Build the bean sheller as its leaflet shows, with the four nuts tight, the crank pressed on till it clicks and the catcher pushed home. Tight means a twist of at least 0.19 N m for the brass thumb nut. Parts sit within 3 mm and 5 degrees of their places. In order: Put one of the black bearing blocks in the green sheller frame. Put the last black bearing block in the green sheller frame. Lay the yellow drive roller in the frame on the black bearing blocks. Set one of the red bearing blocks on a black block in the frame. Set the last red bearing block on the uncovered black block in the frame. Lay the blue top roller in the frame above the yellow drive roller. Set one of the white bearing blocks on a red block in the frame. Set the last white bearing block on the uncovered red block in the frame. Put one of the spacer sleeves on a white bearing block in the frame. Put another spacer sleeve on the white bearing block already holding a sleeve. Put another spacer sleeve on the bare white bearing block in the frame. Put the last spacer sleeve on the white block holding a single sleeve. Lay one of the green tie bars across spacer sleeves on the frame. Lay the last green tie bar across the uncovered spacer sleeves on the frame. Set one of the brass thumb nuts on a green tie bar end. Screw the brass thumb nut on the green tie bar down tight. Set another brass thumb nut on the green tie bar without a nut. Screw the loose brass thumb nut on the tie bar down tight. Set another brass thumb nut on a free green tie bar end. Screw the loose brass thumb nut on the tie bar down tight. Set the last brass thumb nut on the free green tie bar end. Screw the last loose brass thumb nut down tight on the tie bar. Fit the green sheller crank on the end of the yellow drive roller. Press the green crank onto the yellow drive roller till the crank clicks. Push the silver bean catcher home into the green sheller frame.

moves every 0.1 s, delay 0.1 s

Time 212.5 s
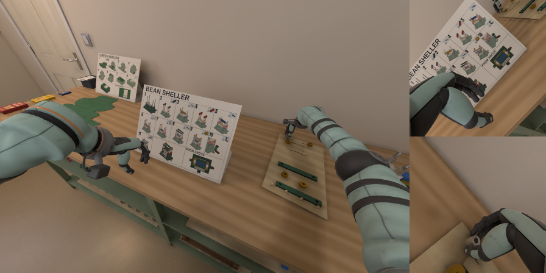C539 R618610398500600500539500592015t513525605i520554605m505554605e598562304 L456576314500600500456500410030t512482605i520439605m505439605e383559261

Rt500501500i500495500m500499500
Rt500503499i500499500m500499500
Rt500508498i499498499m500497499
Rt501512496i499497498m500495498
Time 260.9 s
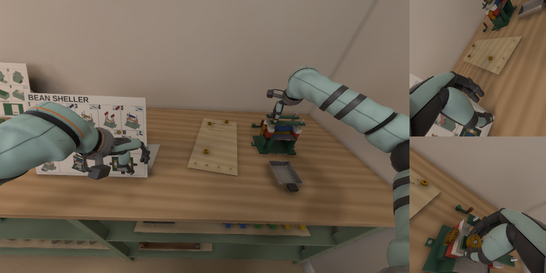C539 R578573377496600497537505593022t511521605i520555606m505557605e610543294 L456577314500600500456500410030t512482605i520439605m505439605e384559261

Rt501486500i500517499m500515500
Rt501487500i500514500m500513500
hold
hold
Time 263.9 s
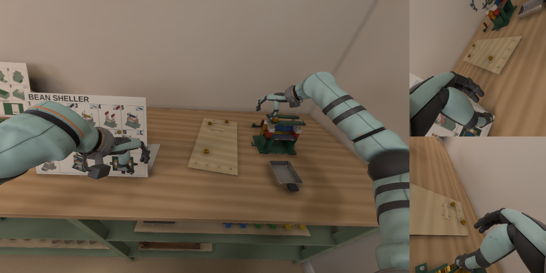C539 R570571387490598514442482579056t517506605i520574606m505575605e609555297 L456576314500600500456500410030t512482605i520439605m505439605e384559261

R515499495t494498500
R513499489t495494499
R508499485t497491499
R501499483t501489499
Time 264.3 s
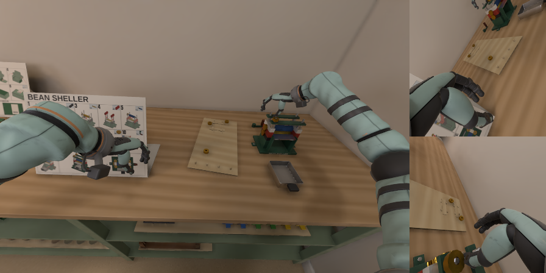C539 R575571386490598514442482579048t509514604i520574606m505575605e610555294 L456576313500600500456500410030t512482605i520439605m505439605e384559260

R494499484t504489500
R487498489t507492500
R483498495t508496501
R484498502t509500501
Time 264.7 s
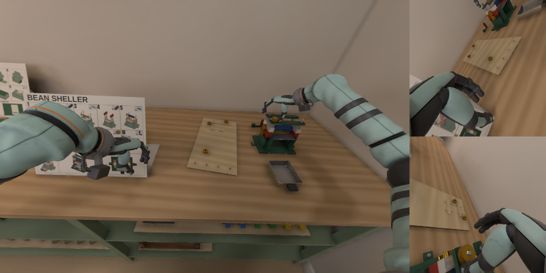C539 R574571381490598515442482579062t506500603i520574606m505575605e613554291 L456576314500600500456500410030t512482605i520439605m505439605e383559261

R487498509t507503501
R493499513t504506501
R499499513t500506500
R507498510t497506500
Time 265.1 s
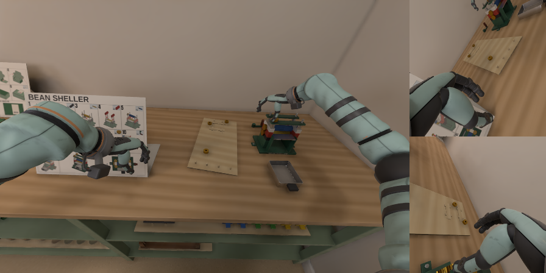C539 R569571384490598514442483579063t518498604i520574606m505575605e610555295 L456576314500600500456500410030t512482605i520439605m505439605e384559261

R513499506t495505500
R515499500t492502500
R516499494t491498500
R514500489t491493500
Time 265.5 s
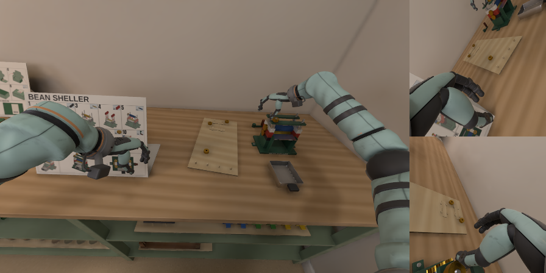C539 R573571388489598514442482579050t519511604i520574606m505575605e609555296 L456576314500600500456500410030t512482605i520439605m505439605e384559261

R509500484t493487500
R501500482t498484500
R493499484t502484499
R486497490t505489499
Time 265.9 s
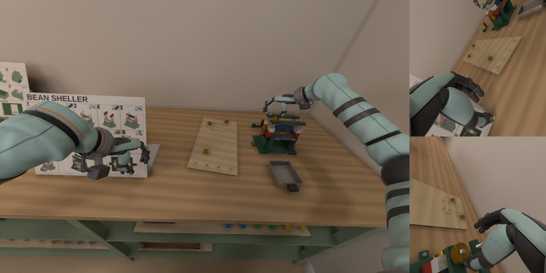C539 R576572383490598514442482579054t505507604i520574606m505575605e613554291 L456576313500600500456500410030t512482605i520439605m505439605e383559260

R483497496t506495500
R485499504t506499500
R489499510t505502501
R496499512t502505501
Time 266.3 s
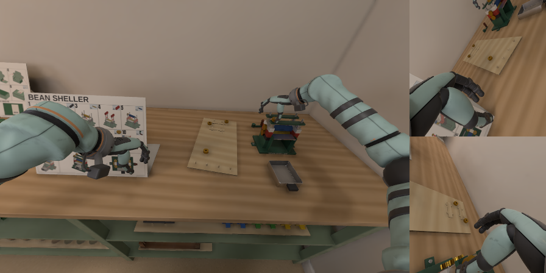C539 R570571382490598514442482579066t512496603i520574606m505575605e612555293 L456576314500600500456500410030t512482605i520439605m505439605e384559261

R502499512t499506501
R508499510t496508501
R513499507t492507500
R516499500t491504500
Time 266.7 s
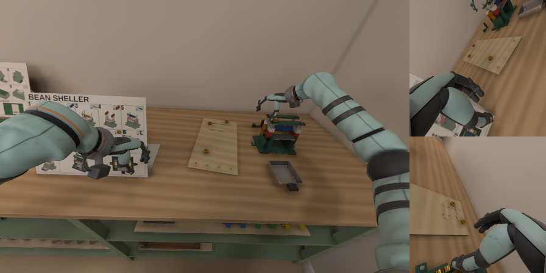C539 R570571387489598514442482580060t521502605i520574606m505575605e609556297 L456576314500600500456500410030t512482605i520439605m505439605e384559261

R517500494t489500499
R517500494t490494499
R514500496t493489499
R507499497t498489500
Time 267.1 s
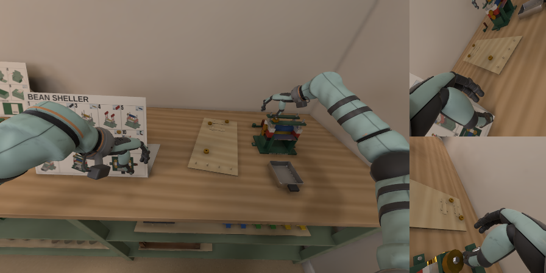C539 R576571387490598514442483579049t511512604i520574606m505575605e610555295 L456576313500600500456500410030t512482605i520439605m505439605e384559260

Rt503496501
Rt504499501
hold
Rt502501500
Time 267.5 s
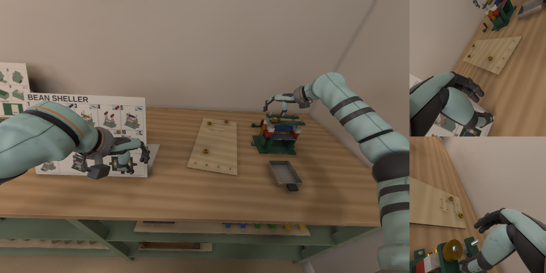C539 R578572387490598514442482579059t511503604i520574606m505575605e610555295 L456576314500600500456500410030t512482605i520439605m505439605e383559261

hold
R498498497
R495498496
R494498492
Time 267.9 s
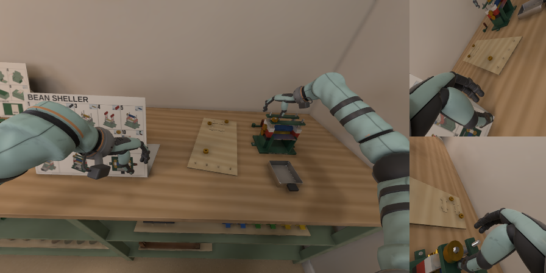C539 R577572386490598514442482579058t512504605i520574606m505575605e610555295 L456576314500600500456500410030t512482605i520439605m505439605e383559261

R496498487
R495498485
R490498486t506499501
R486498491t508500501
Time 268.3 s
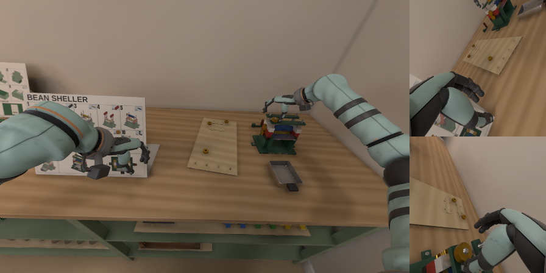C539 R575572382490598514442482579059t507503604i520574606m505575605e613555291 L456576314500600500456500410030t512482605i520439605m505439605e383559260

R484498498t509502501
R485499505t507505501
R489499510t504507500
R496499512t501505500
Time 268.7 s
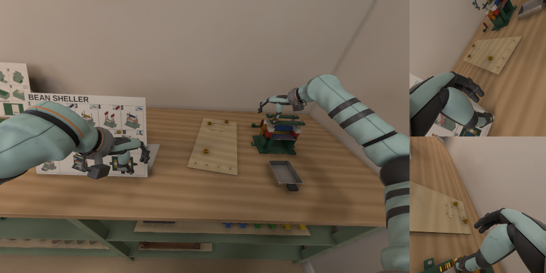C539 R570572383490598514442483579060t517502605i520574606m505575605e612555293 L456576314500600500456500410030t512482605i520439605m505439605e384559261

R502498513t498507500
R507498511t495511501
R511498508t493514501
R514499504t488516501
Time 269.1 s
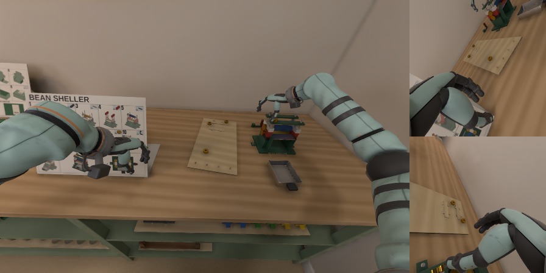C539 R571572388489598514442482580061t528501604i520574606m505575605e608556297 L456576314500600500456500410030t512482605i520439605m505439605e384559262

R515501496t486506500
R514500488t487499500
R509500483t484493500
R502500482t487485500
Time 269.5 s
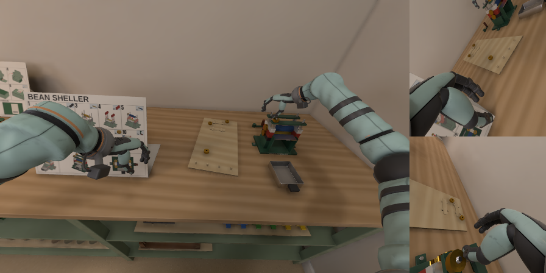C539 R576571385490598514442482580039t514523603i520574606m505575605e611555294 L456577313500600500456500410030t512482605i520439605m505439605e384559260

R495500484t493477501
R490499489t499472501
R486499494t504468502
R486500499t510466501
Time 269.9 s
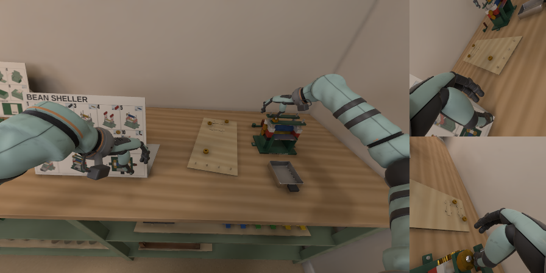C539 R573571381490598515441482579039t495522600i520574606m505575605e613554290 L456576313500600500456500410030t512482605i520439605m505439605e383558260

R489500504t517467501
R494501507t523470500
R500501509t528474500
R507502509t531479499
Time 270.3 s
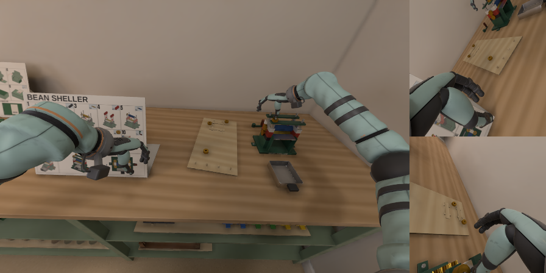C539 R570571385490598514440483578059t493502601i520574606m505575605e610555295 L456576313500600500456500410030t512482605i520439605m505439605e383559260

R514502508t531484498
R518502499t530488496
R518501486t523492496
R511498477t517496496
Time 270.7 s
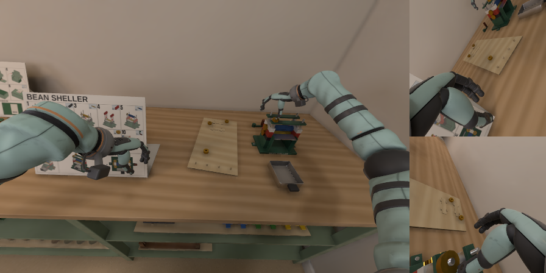C539 R576572388490599514441483579068t517494603i520574606m505575605e607555296 L456576313500600500456500410030t512482605i520439605m505439605e384558260

R499498473t512499497
R493498480t494508502e512495487
R495499491t486512504
Rt485511504
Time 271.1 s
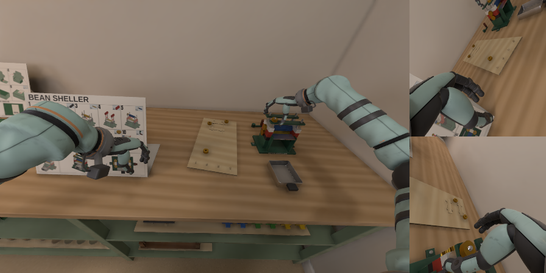C539 R576572380490598515442482579068t527494601i520574606m505575605e615554290 L456576314500600500456500410030t512482605i520439605m505439605e383559261

Rt491507502
Rt496504501
Rt497502500
hold
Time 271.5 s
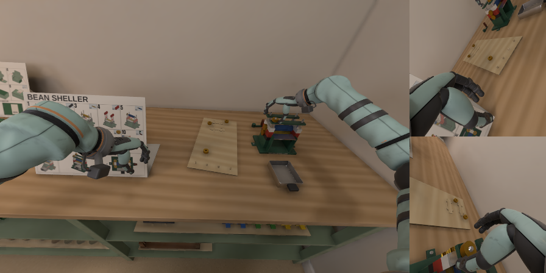C539 R576572380490598514442482579059t515503604i520574606m505575605e615553289 L456576314500600500456500410030t512482605i520439605m505439605e383559261

hold
hold
R501499497497500498500t500504500i500499500m500497500
R502499495495500496500t500509500i500493500m500492500
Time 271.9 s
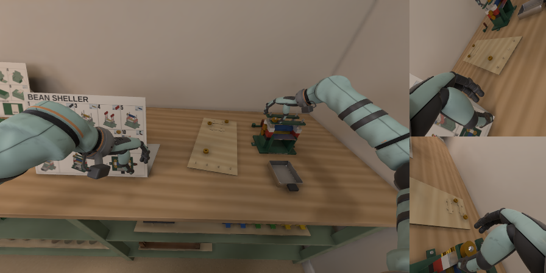C539 R576572379490599514442483579058t513504604i520574606m505574605e615553289 L456576314500600500456500410030t512482605i520439605m505439605e383559261

R502499495494500495500t500511500i500490500m500489500
R501499495494500495500t500505500i500490500m500495500
R501499495494500495500t500504500i500496500m500495500
R502499496494497496500t500501500m500499500
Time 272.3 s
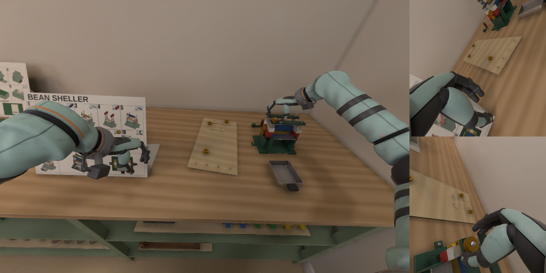C539 R577572378497600505441494580040t513513604i520565606m505566605e614551291 L456576314500600500456500410030t512482605i520439605m505439605e383559261

R501499497497483497500t500507499i500497499m500496499
R500498498499468499500t500499500i500498500m500499500
R499498498500460500500t500505499i500496499m500496499
R498499499500461500500t500499500i500501500m500501500
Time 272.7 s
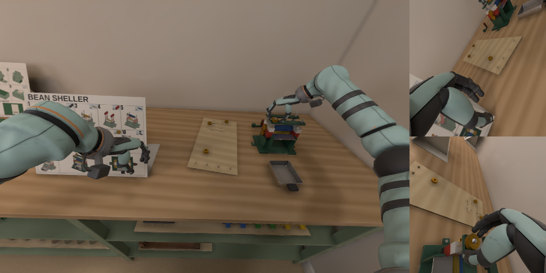C539 R578573377500600500418500557034t513516604i520562605m505563605e609552296 L456576314500600500456500410030t512482605i520439605m505439605e383559261

R498498499500476500500m500501500
R498498498500492499500
hold
hold
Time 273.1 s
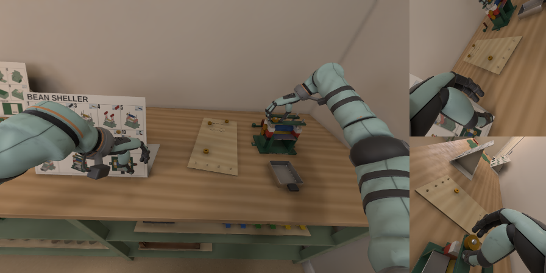C539 R578573377500600500405500530035t513516604i520563605m505563605e600551303 L456576313500600500456500410030t512482605i520439605m505439605e384559260

R500498498
hold
R499499499
R499499499
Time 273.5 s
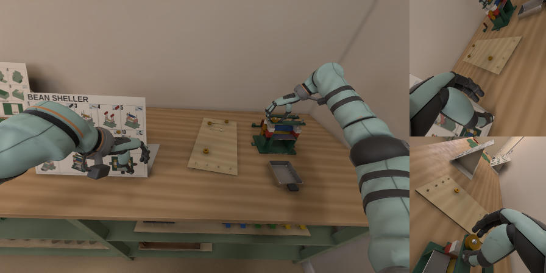C539 R578573377500600500405500531035t513516604i520563605m505563605e600551303 L456576314500600500456500410030t512482605i520439605m505439605e383559261

R500498499
hold
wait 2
Rt500504500i500495500m500496500
hold
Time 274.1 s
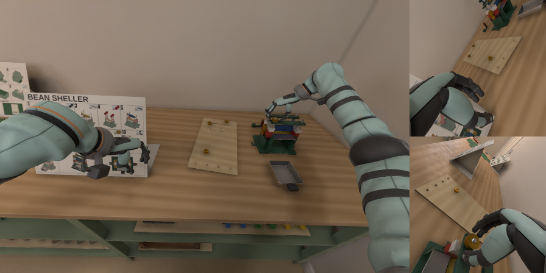C539 R578573377500600500405500531035t513516604i520563605m505563605e600551304 L456576314500600500456500410030t512482605i520439605m505439605e383559261

Rm500496500
Rt500503500i500495500m500496500
Rt500503500i500495500m500496500
Ri500495500m500496500
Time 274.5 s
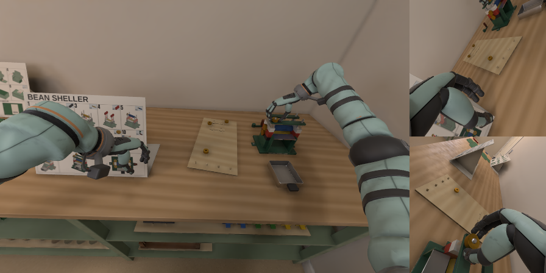C539 R578573377500600500405500531026t513520604i520558605m505559605e600551303 L456576314500600500456500410030t512482605i520439605m505439605e383559261

Rt500503500i501500500m500496500
Rm500496501
Rt500499500i500499499m501500500
Rt501511497i499492498m500495497
Rt502520494i498488497m499490495
Rt501519494m499491496
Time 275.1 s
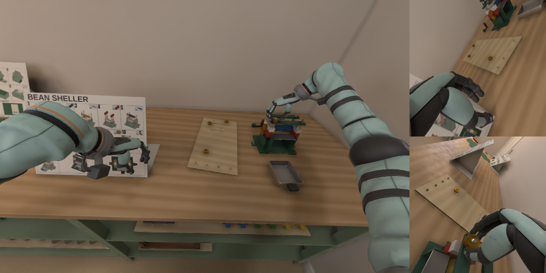C539 R578573377500600500405500531020t513522604i520555605m506555605e600551303 L456576314500600500456500410030t512482605i520439605m505439605e383559261

R499498498500511500500t502521493i498488496m500491496
R499498498500530500500t502520493m500492497
R500498498501543500500t503522493i498487496m500491497
R500498498501547500500t505523492i498487496m499490497
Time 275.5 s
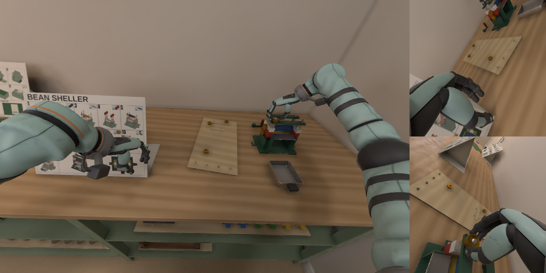C539 R578573377500600499413501550017t511524604i520553605m505553604e605552299 L456576314500600500456500410030t512482605i520439605m505439605e384559260

R499498498500548500500t508526490i497486495m499488495
R499498499500548500500t510528488i497484494m499486493
R499498499501537501500t511529487i496484494m500485493
R499498499501518501500t512529487
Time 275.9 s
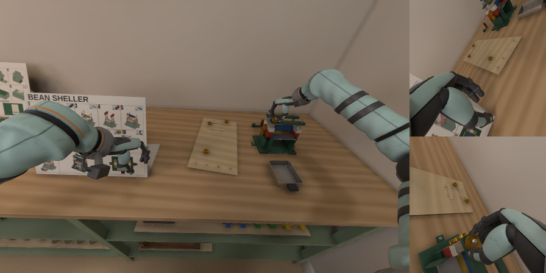C539 R578573377501600499467501594015t506525603i521552605m504553605e614548290 L456576314500600500456500410030t512482605i520439605m505439605e383559261

Rt514529487
hold
Rt516530486
Rt509516495i499492497m499492497
Rt499500500i500499500m500499500
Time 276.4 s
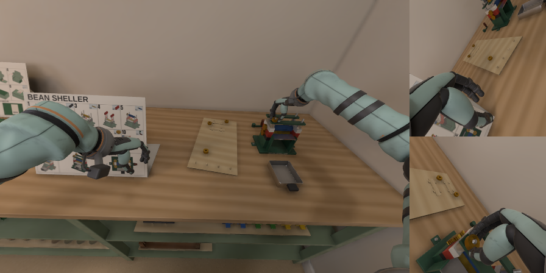C539 R578573377500600500482500598015t505525603i520552605m506553605e615546290 L456576314500600500456500410030t512482605i520439605m505439605e383559261

Rt500499500i500501500m500501500
Rt500499500i499502500m500501500
Rt501499500i499502500m500502500
Rt501498500i500503500m500503500
Rt505491501i500509500m500509500
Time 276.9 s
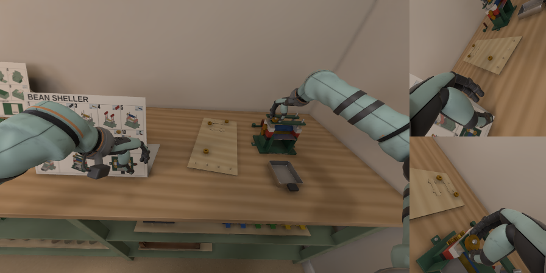C539 R578573377500600500482500598019t504523603i520554605m506555605e615546290 L456576314500600500456500410030t512482605i520439605m505439605e383559261

Rt507491501i500510500m500507500
Rt506494501i500506500
Rt504499500
hold
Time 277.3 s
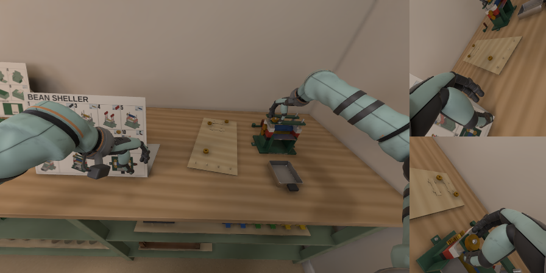C539 R578573377500600500482500598036t510515604i520563605m506563605e615546290 L456576314500600500456500410030t512482605i520439605m505439605e383559261

Rt502501500
hold
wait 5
R500498498500489499500
R500498498500470499500
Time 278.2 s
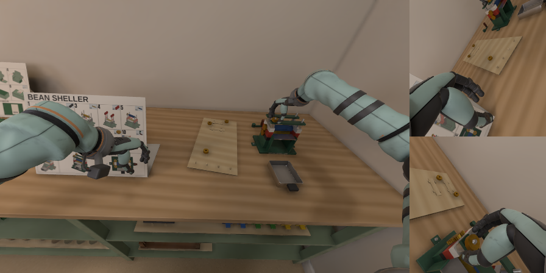C539 R578573377500600500480500598035t513516604i520563605m506563605e615546290 L456576314500600500456500410030t512482605i520439605m505439605e383559261

R499498499500457500500
R500499499500453500500
R500499499500452500500
R499498499501453500500
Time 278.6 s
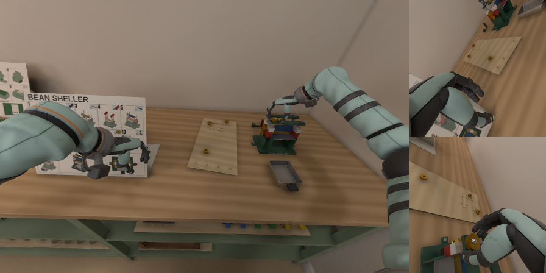C539 R578573377500600499426501567035t513516604i520563605m506563605e611550294 L456576314500600500456500410030t512482605i520439605m505439605e383559261

R498498498501463500500
R498498498500482500500
hold
hold
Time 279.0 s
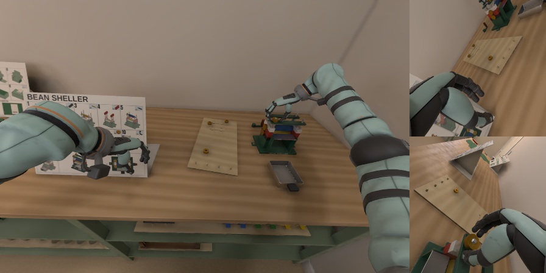C539 R578573377499600500405499530035t513516604i520563605m506563605e600550303 L456576313500600500456500410030t512482605i520439605m505439605e384559260

hold
hold
Rt500502500i500497500m500497500
R499498498t500505500i500495500m500495500
Ri500495500m500495500
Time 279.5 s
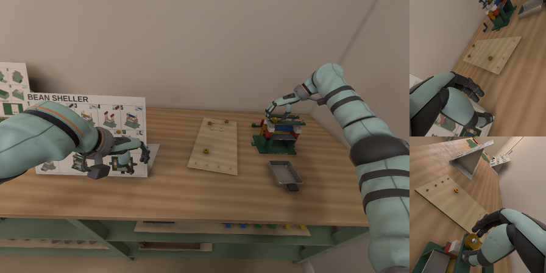C539 R578573377500600500405500531034t513516604i520563605m506563605e600550303 L456576314500600500456500410030t512482605i520439605m505439605e383559261

Rt500504500i500495500m500495500
Rt500504500i500495500m500495500
Ri500495500m500495500
Rt500499500i500495500m500495500
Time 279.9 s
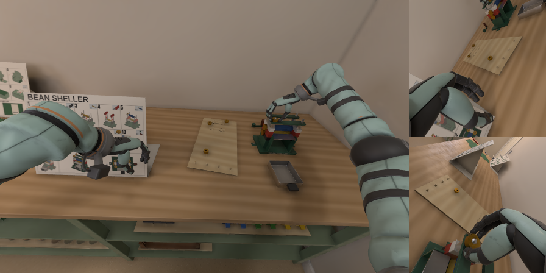C539 R578573377500600500405500531023t513520604i520556605m506556605e600550303 L456576314500600500456500410030t512482605i520439605m505439605e383559261

Rt500501500i500499500m500499500
Rt501514497i499494498m499495498
Rt503526491i498489496m499490495
R500498498500503500500t504533486i498485494m499485493
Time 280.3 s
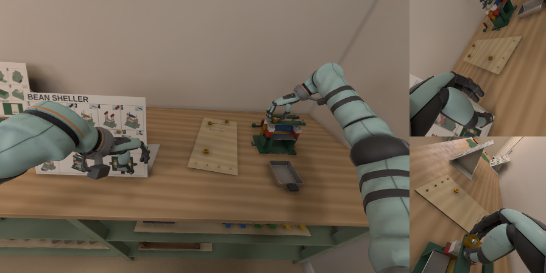C539 R578573377500600500405500531020t513521605i520554606m505554606e600550303 L456576314500600500456500410030t512482605i520439605m505439605e384559261

R499498499500522499500i498485494
R499498499500543499500t505531486i497483493m499484492
R499497498501552500500m499485493
R500497498501550501500t510531486m500484492
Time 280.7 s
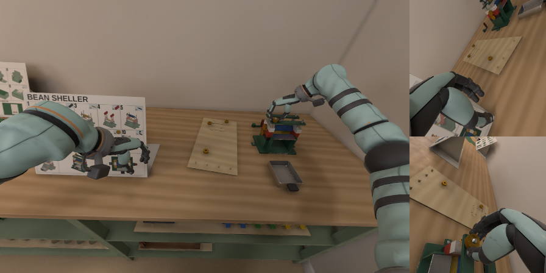C539 R578573377501600499420501559016t507524604i521552605m505553605e608551297 L456576314500600500456500410030t512482605i520439605m505439605e383559261

R499497499501531501500t514530486m501486493
hold
Rt517529487i498483494
R497497496i498482493m501490496
